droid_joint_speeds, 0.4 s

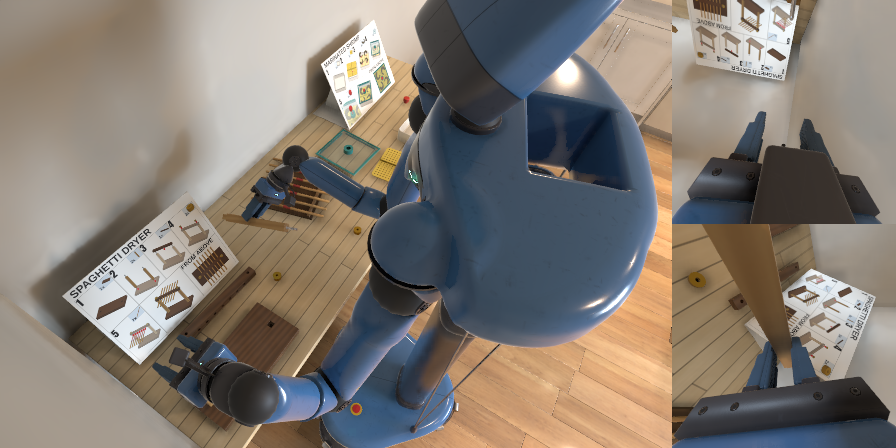R joints 4 1 116 37 -84 39, 529 -110 224, 48 57 -67, 37 55 74, 23. L joints 51 16 142 58 -109 158, 449 388 463, 84 -23 -49, 28 96 2, 50. Torso joints 815. Base. Camera 125 571 1234, 12 -58 -81, -97 -25 4

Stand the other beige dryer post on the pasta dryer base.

[-0.25, -0.10, 0.00, 0.02, 0.06, 0.80, 1.00, 0.00, 0.00, 0.00, 0.00, 0.00, 0.00, 0.46, 0.000, 0.000, 0.000, 0.000]
